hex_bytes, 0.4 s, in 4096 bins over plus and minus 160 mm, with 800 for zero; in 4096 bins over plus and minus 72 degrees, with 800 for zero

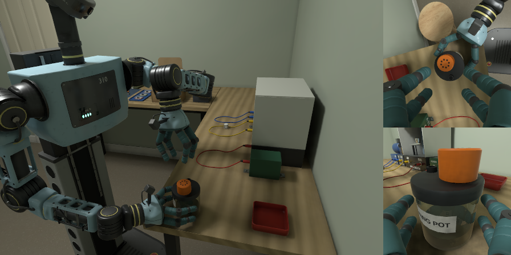R -46 524 573, 88 14 46, 47 0 -89, 96, tips 19 -56 131, 19 57 132, -19 57 132, -19 -57 132. L -51 359 585, 10 97 -20, -85 19 50, 46, tips 19 31 131, 19 -31 132, -19 -31 132, -19 31 132. Base. Camera 1364, -2 42 91, 100 4 0

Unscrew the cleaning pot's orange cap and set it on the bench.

80C8038178008117FC6BF80085880280079580480079580480086B80484577193C6FE7DDBBA95F800800800800800800800800800800800800800800800
